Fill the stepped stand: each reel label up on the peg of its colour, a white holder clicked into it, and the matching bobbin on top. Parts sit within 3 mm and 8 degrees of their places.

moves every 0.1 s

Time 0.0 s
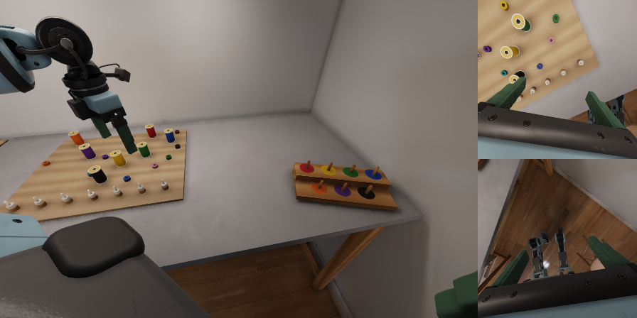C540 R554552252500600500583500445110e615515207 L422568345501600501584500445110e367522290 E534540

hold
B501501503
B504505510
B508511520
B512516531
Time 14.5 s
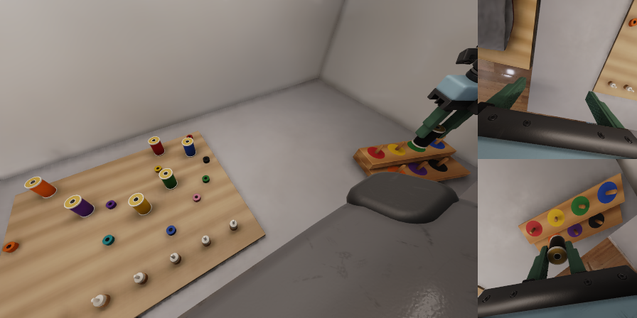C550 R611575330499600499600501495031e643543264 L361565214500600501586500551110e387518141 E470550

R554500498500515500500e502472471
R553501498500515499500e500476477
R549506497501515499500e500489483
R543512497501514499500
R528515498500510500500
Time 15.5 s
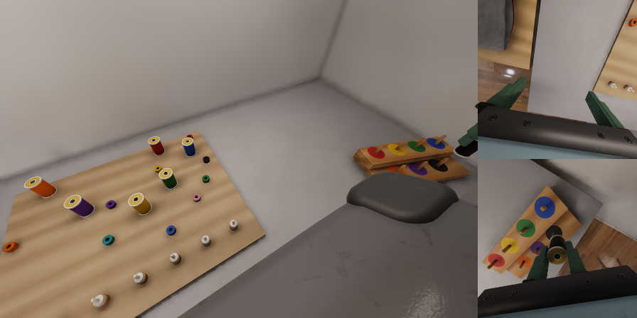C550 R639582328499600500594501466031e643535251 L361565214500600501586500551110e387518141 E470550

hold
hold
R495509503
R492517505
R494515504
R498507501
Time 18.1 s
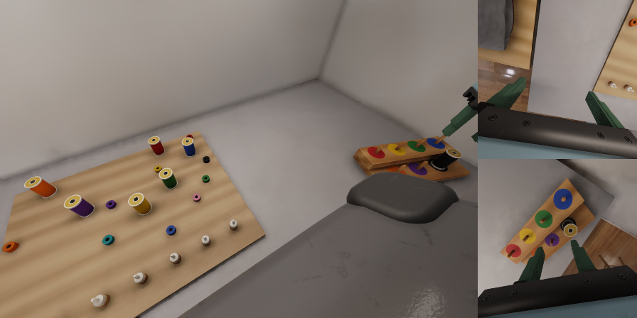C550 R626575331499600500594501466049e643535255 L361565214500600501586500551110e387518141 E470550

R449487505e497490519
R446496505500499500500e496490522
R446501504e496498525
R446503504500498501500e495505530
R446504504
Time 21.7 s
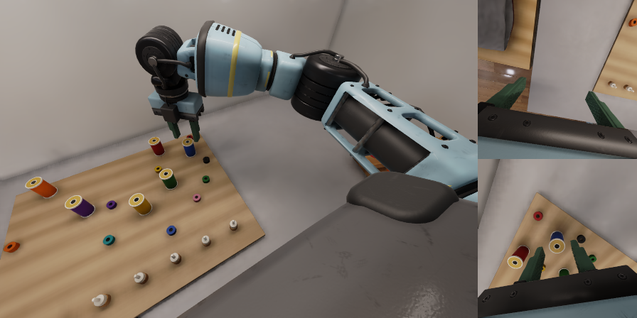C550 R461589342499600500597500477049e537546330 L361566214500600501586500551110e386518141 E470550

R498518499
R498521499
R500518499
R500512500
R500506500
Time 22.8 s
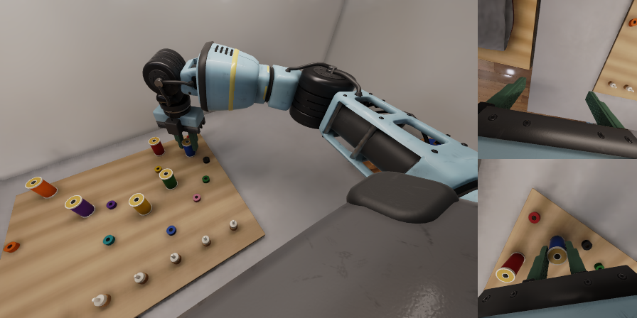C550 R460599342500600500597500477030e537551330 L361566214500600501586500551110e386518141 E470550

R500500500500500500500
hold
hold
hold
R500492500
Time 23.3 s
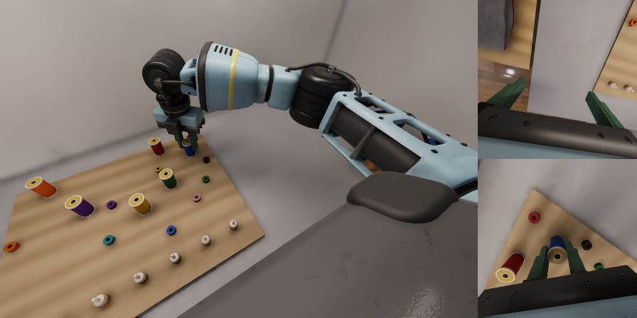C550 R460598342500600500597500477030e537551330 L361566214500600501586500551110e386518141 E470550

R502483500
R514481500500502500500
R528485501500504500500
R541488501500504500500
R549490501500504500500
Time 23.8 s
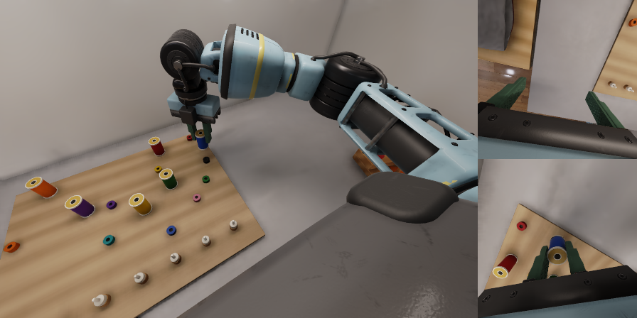C550 R474590342500600500596500473030e547548332 L361566214500600501586500551110e386518141 E470550

R554492501499505500500
R554494500499505500500
R554495500500505500500
R554495501500505500500
R554494501499504499500
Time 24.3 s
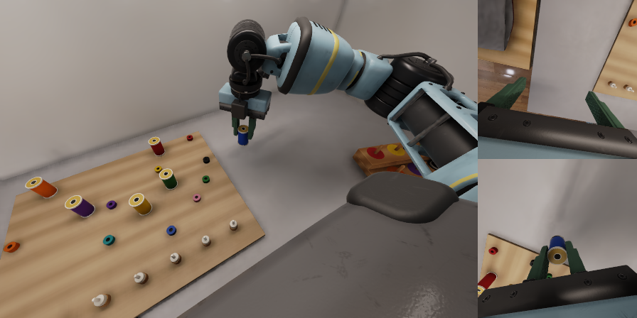C550 R503587343499600500593501464030e576548332 L361566214500600501586500551110e386518141 E470550

R554494501499504499500e548494487
R554495501500505500500
R554494501500505500500
R554494500500505499500
R553494501500505499500
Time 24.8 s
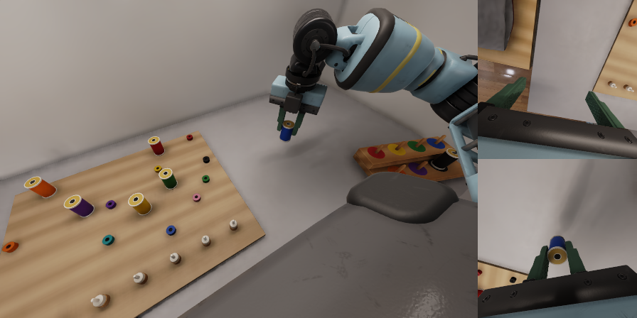C550 R532583343499600500590501456030e603545322 L361565214500600501586500551110e387518141 E470550

R553495501500504500500
R553495501499504500500
R554494501500505500500
R554494501500505499500
R554494500500505499500
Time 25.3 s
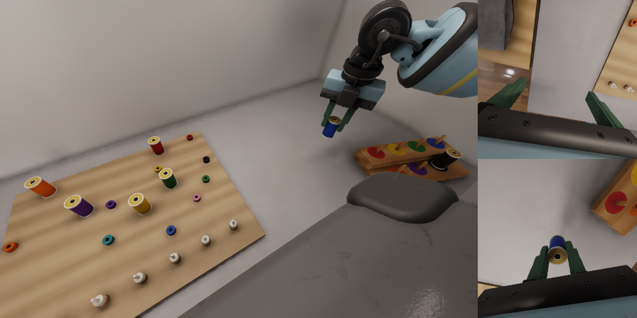C550 R561580344499600500586501448030e624543304 L361565214500600501586500551110e387518141 E470550

R554494501500505500500
R554494501500504500500
R554494501500504500500e520499468
R553495501500505499500
R554495501500505499500
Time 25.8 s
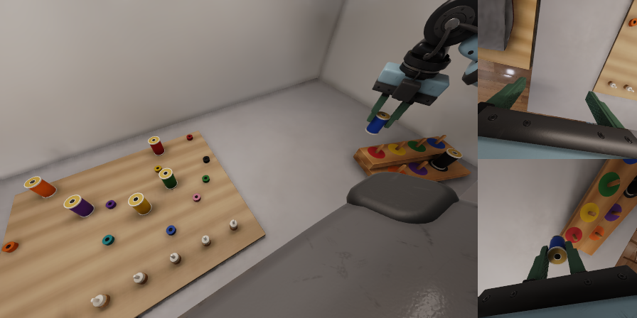C550 R591577345499600500581501441030e636542286 L361565214500600501586500551110e387518141 E470550

R554494501500505499500
R554494501500505500500
R554495501500504500500
R554495500500504500500
R553496500500505499500
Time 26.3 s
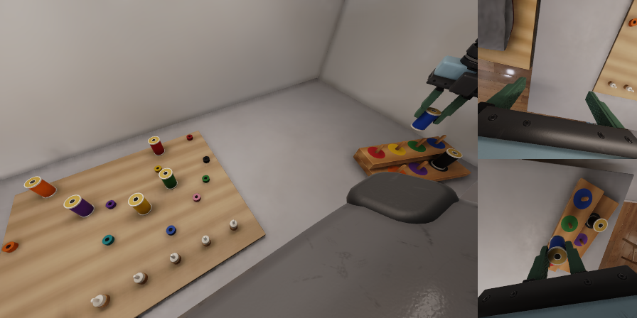C550 R620575345498600500576502434030e640540274 L361565214500600501586500551110e387518141 E470550

R553498501500505499500e502487489
R551502501500505499500
R545506501500504499500
R530511501500503500500
R515513500
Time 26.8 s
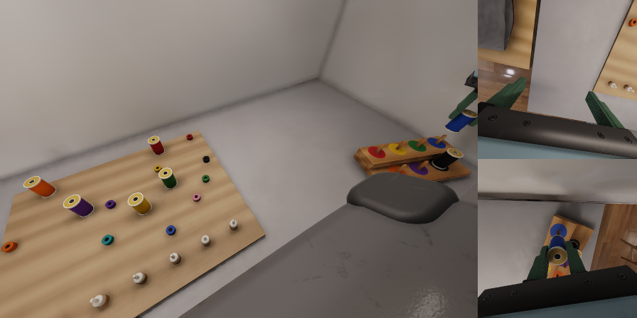C550 R642577346498600500570502429030e641536270 L361565214500600501586500551110e387518141 E470550

R505509500
R502504500
hold
hold
hold
R498503500
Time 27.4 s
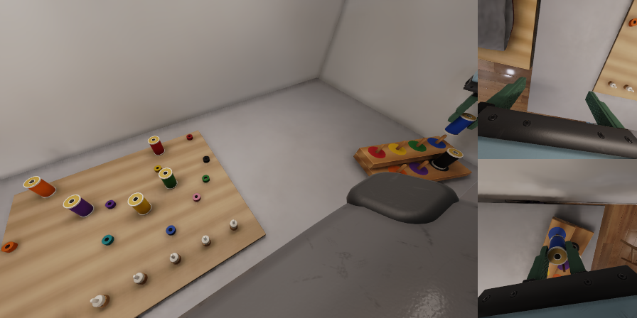C550 R643579346498600500570502429030e641536269 L361565214500600501586500551110e387518141 E470550

R498507500
R499510500
R500512500
R500516500
R500519500
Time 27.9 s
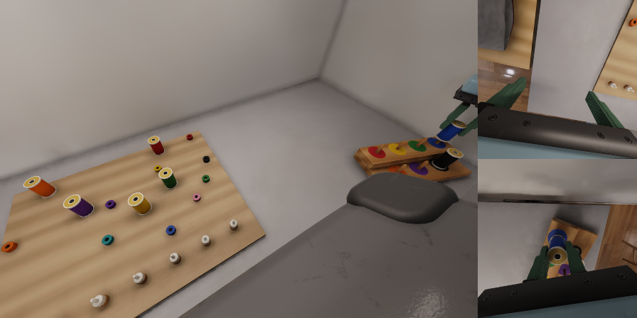C550 R642586346498600500570501429030e641536269 L361565214500600501586500551110e387518141 E470550

R500516500
R499510500e501505498
Re501505498
R500501501
hold
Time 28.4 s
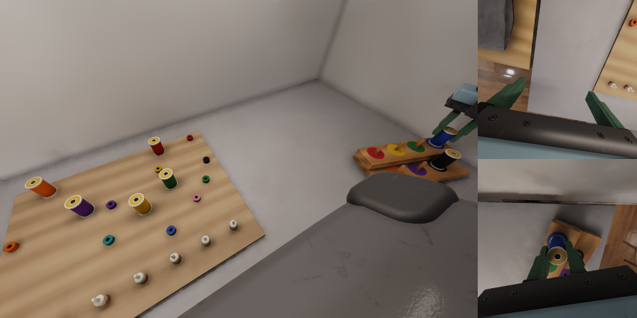C550 R642591346498600500570502429030e642538268 L361566214500600501586500551110e386518141 E470550

R500500500
R500500500500501500518
hold
hold
hold
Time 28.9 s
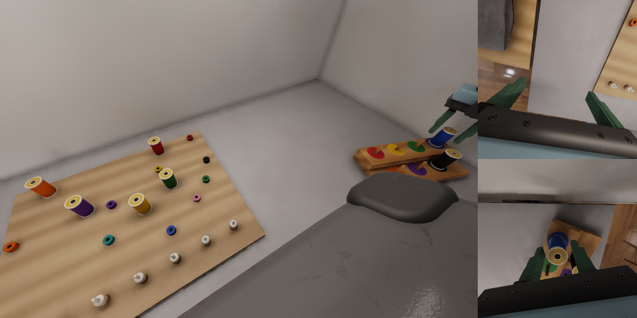C550 R642591346498600500570502428048e641538269 L361565214500600501586500551110e386518141 E470550

R500498500
R500488500
R498477499
R491469498500498500500
R481466497500496500500
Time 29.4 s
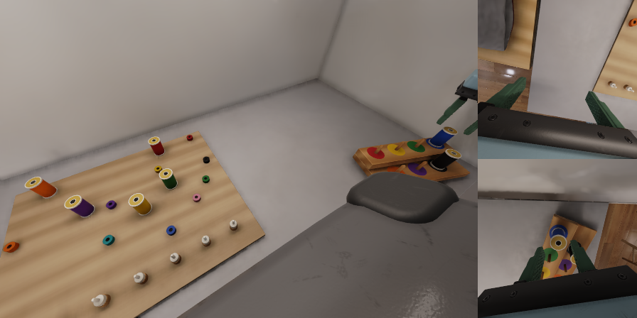C550 R640580346498600500571502430048e641537269 L361565214500600501586500551110e386518141 E470550

R466473495500495500500
R454483493500495500500e500503500
R447492492500494500500
R446497492500493500500
R446501491500494500500
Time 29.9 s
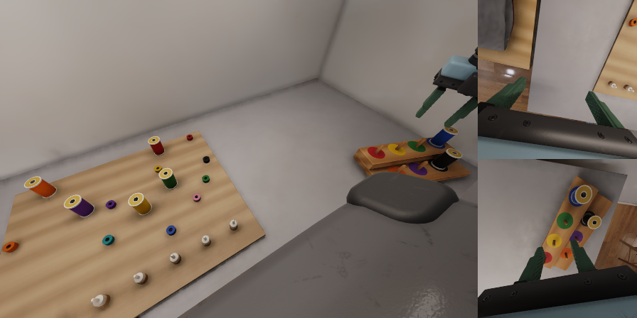C550 R614573341499600501578501438048e641536270 L361565214500600501586500551110e387518141 E470550

R445503491500494501500
R445504492500494501500e495504518
R446503492500494501500e493507523
R446503492500494500500
R446503491499494500500
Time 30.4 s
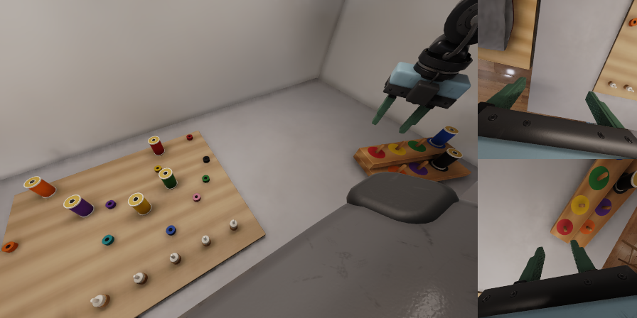C550 R585574336500600501585501447048e638538280 L361565214500600501586500551110e387518141 E470550

R446503491499493501500
R447503492500493501500
R446503491500494501500
R446503491500494501500
R446503491500494500500
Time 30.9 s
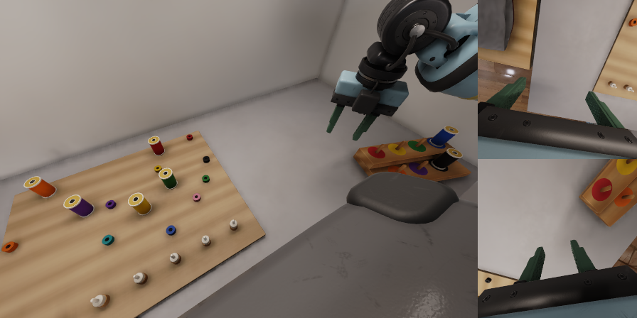C550 R556576331499600500591501458048e627542300 L361565214500600501586500551110e387518141 E470550

R446503492500494500500e463508542
R446503492500494500500e461505539
R447503491500494501500
R447503491499494501500
R446503491499494500500e451501530
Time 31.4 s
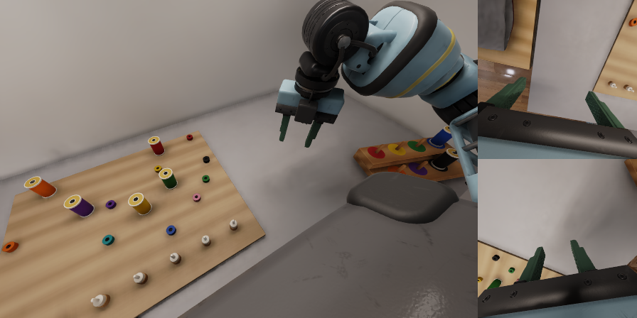C550 R527578326500600500595500468048e604547321 L361565214500600501586500551110e386518141 E470550

R446503491500494500500e449495526
R446503491500493501500e451487520
R447503492500493501500e450489516
R447502492500494501500
R447504491500494500500
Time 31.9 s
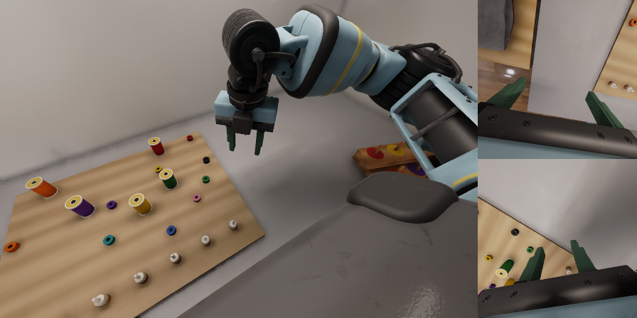C550 R501580322500600500598500478048e576544332 L361566214500600501586500551110e386519141 E470550

R446503491500494500500e446492506
R446502491500494501500e450487502
R447502491500494501500e449490498
R447504492500494500500
R447507492500493500500
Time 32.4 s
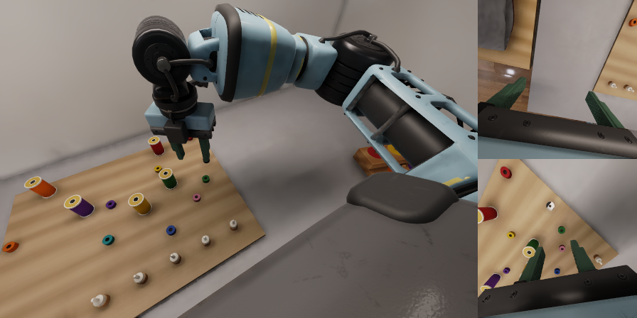C550 R469581316501600499600499491048e547539332 L361565214500600501586500551110e386518141 E470550

R451511492501493501500
R458515493501494501500
R472516496500496501500
R486515498
R495509500500499500500
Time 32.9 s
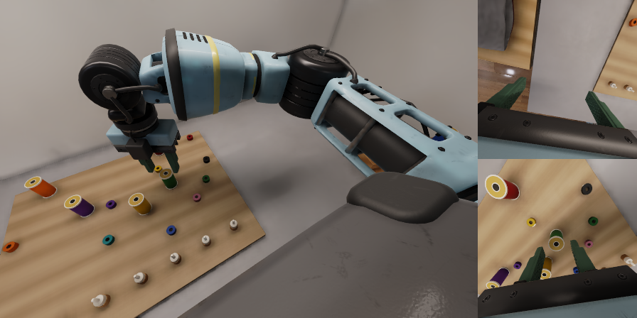C550 R453588313500600500600500498048e529542327 L361565214500600501586500551110e387518141 E470550

R499504500
hold
hold
hold
R500508501
R499517501
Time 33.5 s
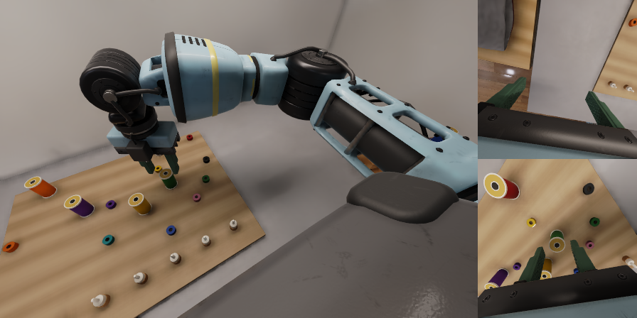C550 R453590314500600500600500499048e529544327 L361565214500600501586500551110e386518141 E470550

R500520501
R500517500
R500512500
R500506500
R500502500
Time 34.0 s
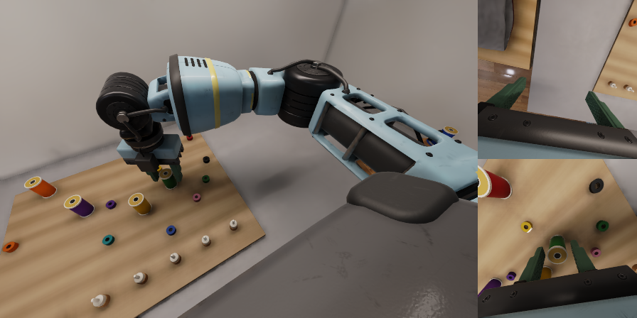C550 R453598314500600500600500499048e529548327 L361565214500600501586500551110e386518141 E470550

hold
hold
R500500500500500500460
R500500500500500500460
R500500500500500500460
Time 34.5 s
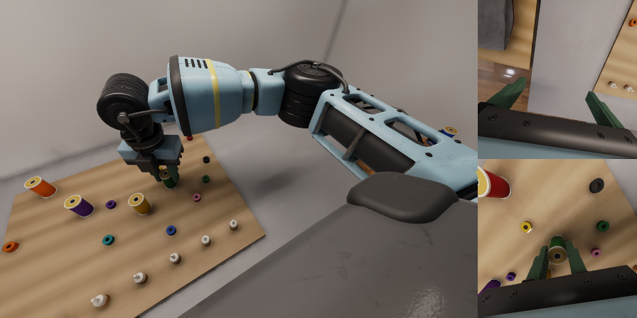C550 R453598314500600500600500499031e529548327 L361565214500600501586500551110e386518141 E470550

R500500500500500500468
hold
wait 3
R500491500
R502483501
R514481503500501501500
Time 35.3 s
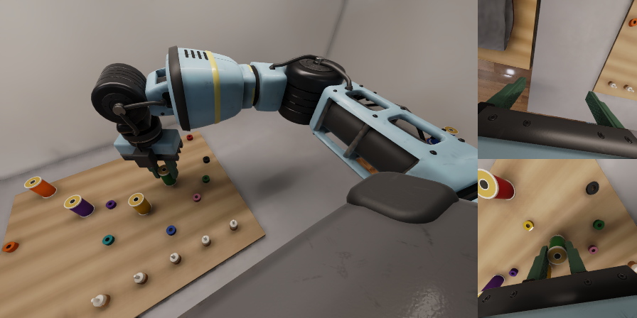C550 R453593314500600500600500499031e529546327 L361565214500600501586500551110e387518141 E470550

R529485504
R543488507500502500500
R551490508
R554492508500502500500e554495509
R555493509e554495505
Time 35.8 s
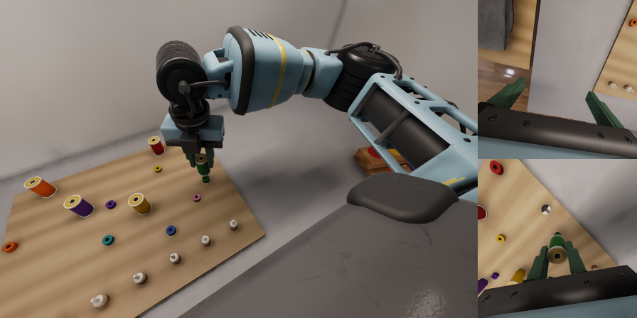C550 R478587318499600501600501495031e551543333 L361565214500600501586500551110e387518141 E470550

R555494509499502499500e554497501
R555494508499502499500
R555494508500502499500
R555494509
R554494509500502500500
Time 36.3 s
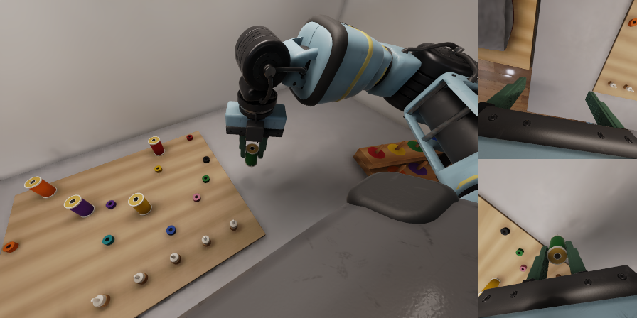C550 R508584323499600500600501493031e582543331 L361565214500600501586500551110e387518141 E470550

R554494509
R555495508500502499500
R555494508500502499500
R555494509
R554494509500502500500
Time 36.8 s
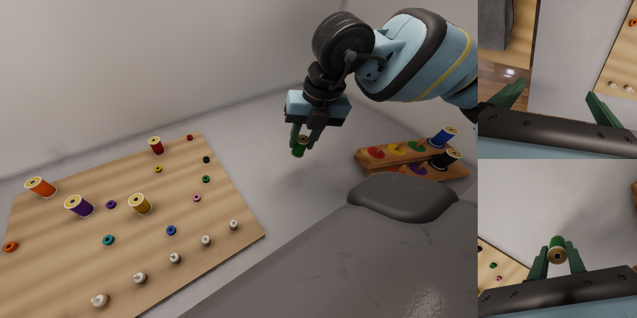C550 R538581328499600500599501489031e610543317 L361565214500600501586500551110e387518141 E470550

R554494509
R555494509500502499500
R555494509
R554494509500502499500
R554494508e525500462
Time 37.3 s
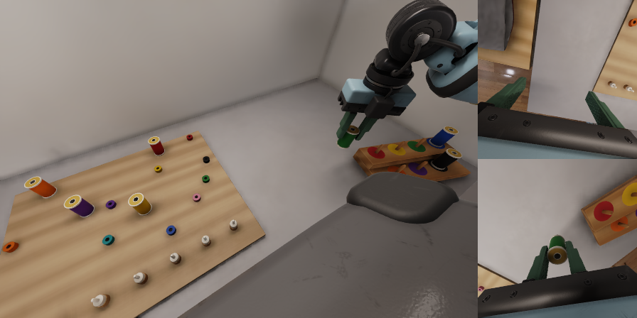C550 R567578333499600500599501486031e630542295 L361565214500600501586500551110e386518141 E470550

R555494508500502500500e521503464
R555493509500502500500
R554494509500502499500
R554495508500502499500
R554494509
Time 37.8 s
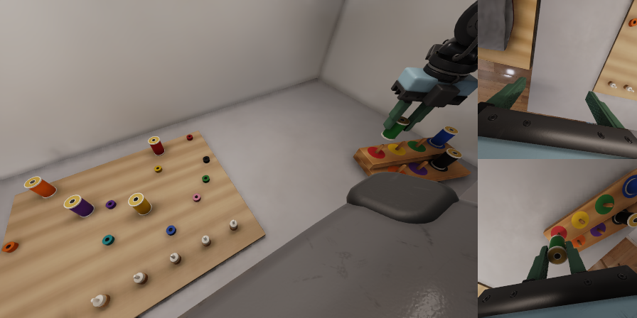C550 R597575338498600500598502483031e639543278 L361565214500600501586500551110e387518141 E470550

R555495509500502499500e506493480
R555497508500502499500e505482479
R552502508e503482484
R546506508500501500500
R531511506
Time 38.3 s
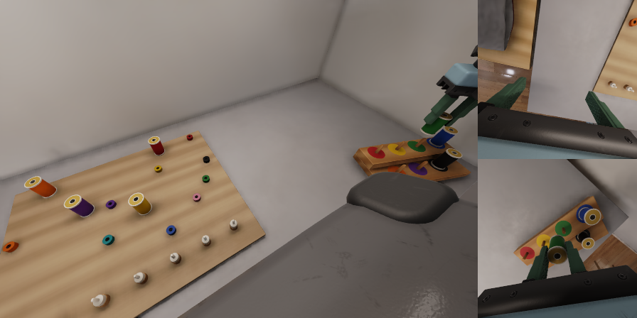C550 R623576342498600500598502480031e641537269 L361565214500600501586500551110e386518141 E470550

R516513503501501499500
R506509501
R502503500
hold
hold
hold
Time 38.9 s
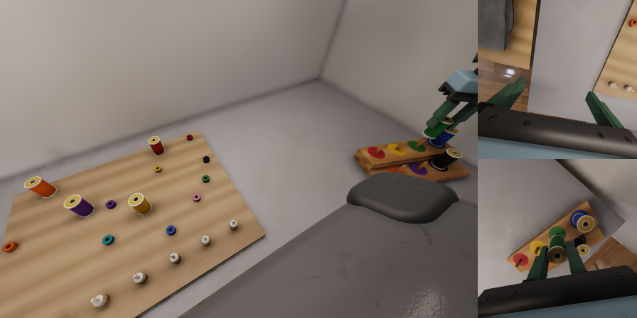C550 R626579343499600501598501479031e642536267 L361565214500600501586500551110e386518141 E470550

R499505500
R499509500
R499511500
R500512500
R500516500
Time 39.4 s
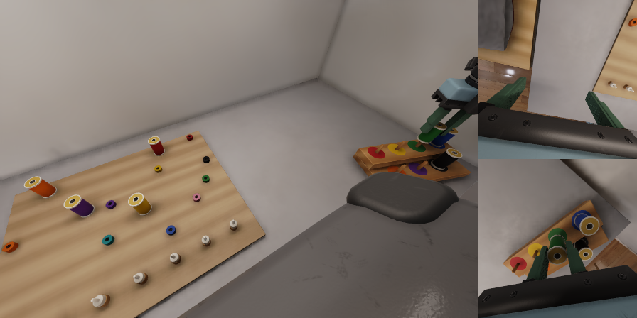C550 R626584343499600501598501479031e642536267 L361565214500600501586500551110e386518141 E470550

R500520500
R500516500
R500510499
hold
R500501500
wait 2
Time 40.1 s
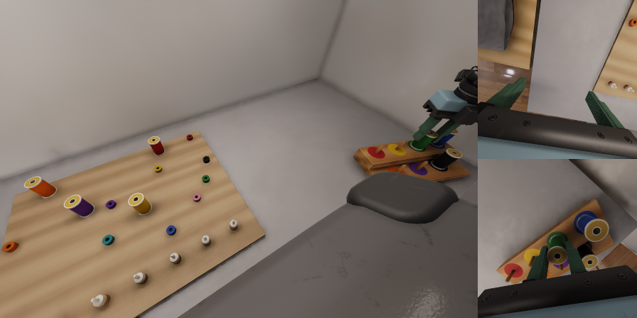C550 R626590343499600501598501479031e642536266 L361565214500600501586500551110e387518141 E470550

R500501500500500500517
hold
hold
hold
R500493500e500504502
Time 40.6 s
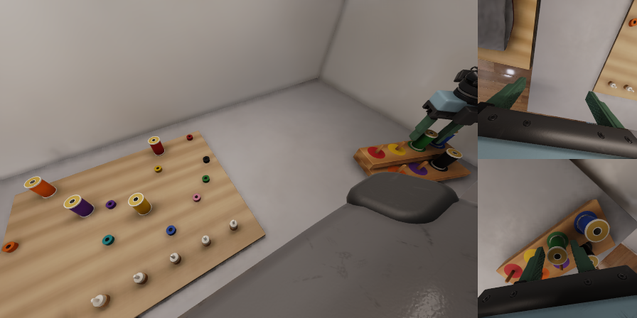C550 R626591343499600501598501479048e642536266 L361565214500600501586500551110e386518141 E470550

R500482500
R496470500
R491460498
R480459496499499500500
R466466493500498500500e497492509
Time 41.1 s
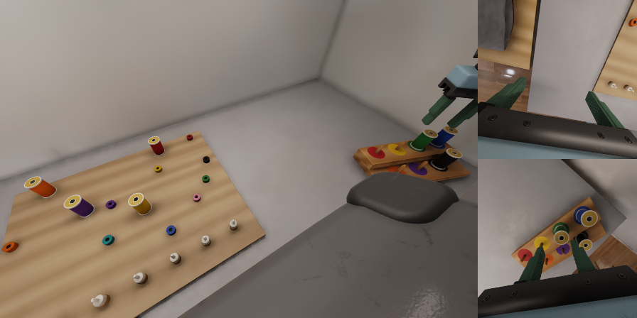C550 R622574342499600501598501480048e641536268 L361565214500600501586500551110e386518141 E470550

R454478491500497500500e497488507
R449489489500497500500e496490510
R447497488500497500500e496498514
R446503488500497501500e495505519
R446505488500497501500
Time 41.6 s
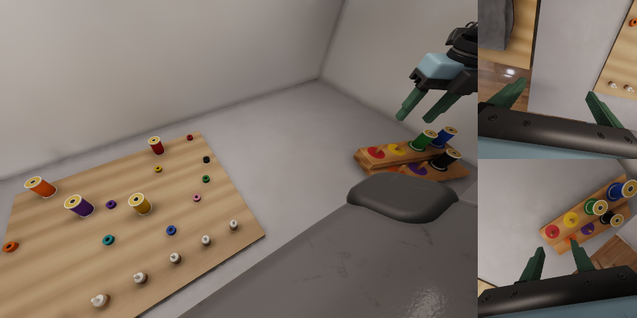C550 R595568335499600501599501485048e639533275 L361565214500600501586500551110e386518141 E470550

R446505488499497501500
R446505488499497501500
R446505488500497501500
R447505488500497500500
R447505488500497500500
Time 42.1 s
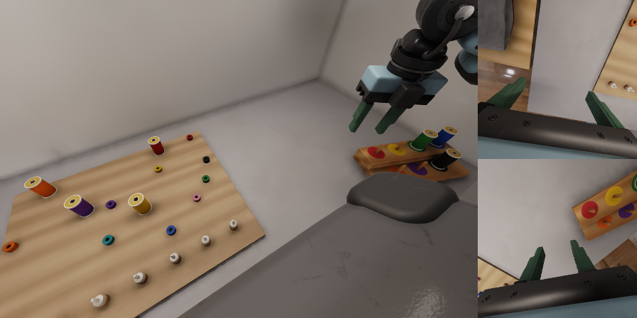C550 R566571328500600500600501491048e631539293 L361565214500600501586500551110e386518141 E470550

R446505488500497501500
R446505488500497501500e462516545
R447504488500497501500e455513543
R447504487499497500500e453509540
R446506487499497500500e452499535
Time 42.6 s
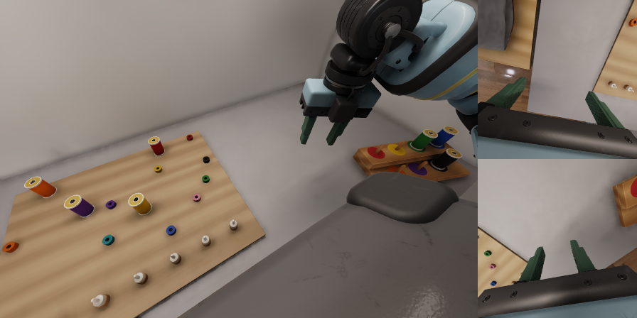C550 R537573321500600500600500497048e609548317 L361565214500600501586500551110e386518141 E470550

R446505487500497501500e453489529
R447504487500497501500e453483524
R448504487500497501500e450485520
R447504487500497501500e449486517
R447505486499497501500e447491514
